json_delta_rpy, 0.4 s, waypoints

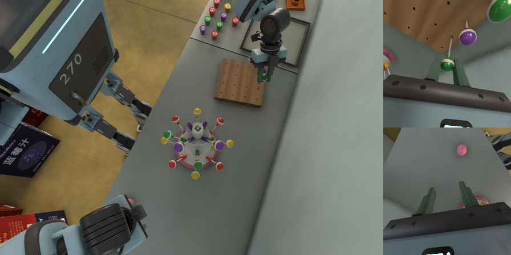R 409 -343 1008, -1 0 -100, -82 57 0, 50. L 625 269 915, 23 -34 -91, 83 56 0, 25. Base. Camera 532 -232 1609, -13 29 -95, 93 37 -1

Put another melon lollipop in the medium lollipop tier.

{"right": {"position": {"x": 0.0, "y": -0.5, "z": -0.2}, "rotation": {"roll": 0.2, "pitch": 0.2, "yaw": -0.4}}, "left": {"position": {"x": -10.2, "y": -73.7, "z": 48.9}, "rotation": {"roll": -1.8, "pitch": 9.8, "yaw": 4.6}, "grip": 0.19}, "base": {"forward": -0.3, "left": -0.1, "turn_left": 0.0}}
